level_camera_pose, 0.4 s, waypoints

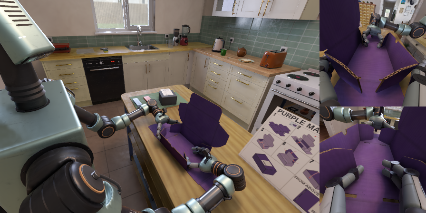R 171 604 532, -52 37 77, 77 -18 61, 41, tips 0 -29 145, 12 29 146, -12 29 147. L 87 577 661, 53 26 -81, -82 -6 -56, 126, tips 0 89 137, 12 -91 136, -12 -91 135. Base. Camera 1473, 1 52 85, 100 -3 0
R543651383448537577577482561041t500500500i500500500m500500500 L522644415553526419418494444126t500500500i500500500m500500500 B500500500

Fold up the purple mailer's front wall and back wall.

R543652383448538577577482561045t500496501i500501500 Lt500486507i500506504m500509505
